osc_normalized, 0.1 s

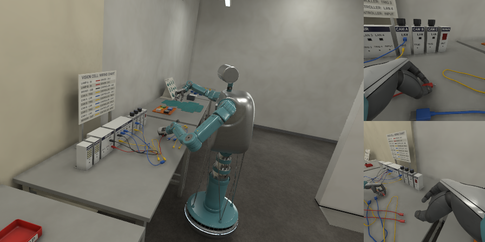R 516 -402 232, -23 63 -74, 94 34 0, 16, tips 15 25 124, 15 69 125, 6 43 74. L 511 36 22, 6 -67 -74, -100 -9 0, 0, tips 15 -36 124, 17 -57 125, 7 -44 66. Base. Camera 96 1610 694, 17 -94 -31, -96 -22 14

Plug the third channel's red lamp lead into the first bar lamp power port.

[0.000, 0.000, 0.000, 0.000, 0.000, 0.000, 0.66, 0.000, 0.000, 0.000, 0.000, 0.000, 0.000, 0.000, 0.000, 0.000, 0.000, 0.000, 0.058, 0.000, 0.000, 0.000, 1.00, 0.008, -0.004, -0.003, 0.000, 0.000, 0.000, 0.000, -0.007, -0.005, 0.000, 0.000, 0.000]
